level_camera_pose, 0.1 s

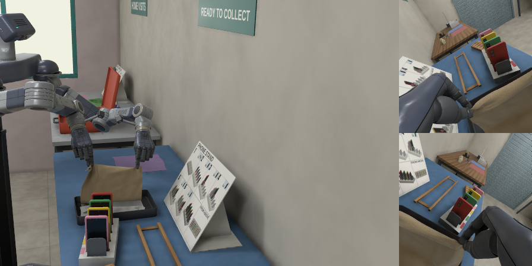R -401 614 1632, 21 97 -8, 32 -15 -94, 0, tips 6 45 123, 18 47 124, 6 45 65, -10 42 58, -22 41 53. L -227 638 1690, -12 97 -19, -32 15 94, 0, tips 13 -38 126, 17 -51 125, 6 -45 64, -10 -43 57, -22 -41 51. Base. Camera 820, 1 28 96, 100 -4 0
R400653658521597492532485406000t500500500i500500500m500500500r500500500l500500500 L443659672488597481468515594000t500500500i500500500m500500500r500500500l500500500 B500500500

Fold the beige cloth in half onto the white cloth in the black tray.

R401657655521597491532485406000t509506499i501495498r500500499 L444663669488597480468515594000t503484496i502511496l501500500
